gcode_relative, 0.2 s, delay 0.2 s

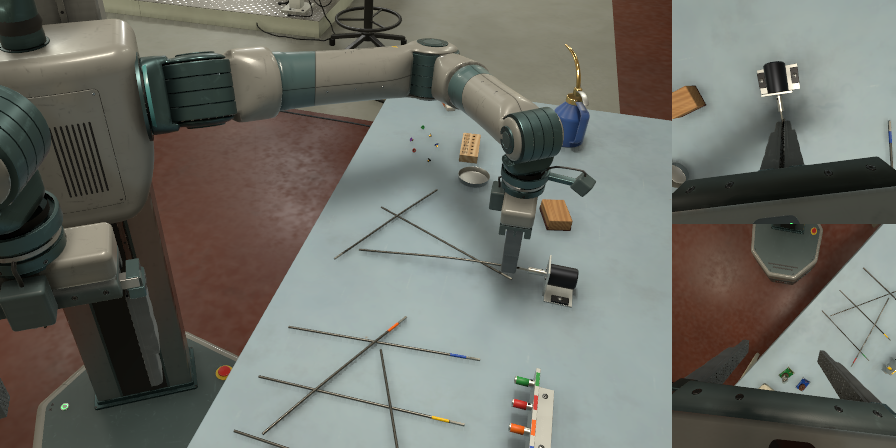R 599 71 260, 0 0 -100, 0 100 0, 128. L 335 700 38, -5 8 -100, 83 -55 -8, 3. Camera 1021 209 740, -76 21 -62, 27 96 0

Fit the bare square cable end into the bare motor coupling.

T2 G91 G1 X2.1 Y2.7 Z0.2 A0.0 B0.0 C0.0 S0.1
